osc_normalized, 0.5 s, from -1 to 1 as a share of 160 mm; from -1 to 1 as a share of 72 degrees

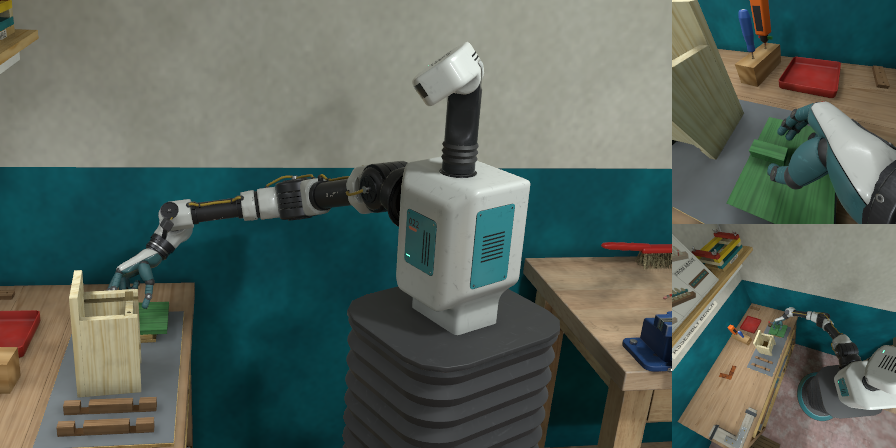R 426 -612 83, 24 56 -79, 92 -40 0, 44, tips 15 18 124, 23 76 125, 6 77 125, -10 40 66, -21 40 59. Base. Camera 965 1036 954, -52 -77 -36, -84 54 4

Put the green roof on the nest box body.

[0.014, 0.027, -0.115, 0.002, -0.004, 0.004, 0.77, 0.004, 0.094, -0.019, -0.003, -0.070, -0.008, 0.000, -0.070, -0.010, 0.001, 0.000, -0.009, 0.003, 0.000, -0.009, 0.000, 0.000, 0.000]
